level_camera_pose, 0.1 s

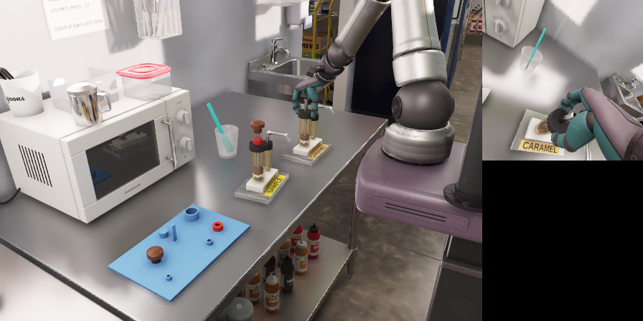R 199 491 1297, -1 100 -1, -66 0 75, 43, tips 14 15 124, 23 73 125, 6 73 126, -10 43 56, -22 42 51. Base. Camera 660, -1 46 89, 100 3 0
R550623574499600499434500575043t500500500i500500500m500500500r500500500l500500500 B500500500

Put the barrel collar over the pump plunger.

R550623574500600500462500592028t502519497i499492498m500493498
